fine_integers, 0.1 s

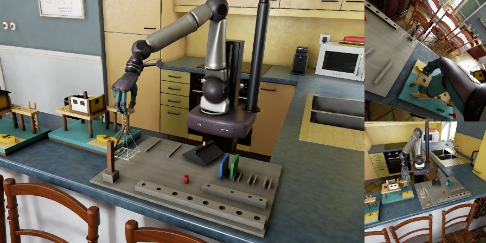R 445 -216 132, 1 -1 -100, 100 -5 1, 31, tips 15 23 124, 24 69 125, 7 69 125, -10 43 56, -22 41 51. Base. Camera 1315 393 496, -85 -37 -36, -41 91 3
44536,-21567,13190,22689,21504,77,3085,1511,2305,12435,2369,6856,12548,653,6924,12491,-981,4282,5574,-2157,4148,5096,0,0,0

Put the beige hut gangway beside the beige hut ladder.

44488,-21601,12546,22684,21504,78,1604,1587,3608,12185,2288,6149,12433,602,6427,12386,-991,4304,5535,-2092,4068,5169,-18,0,-1
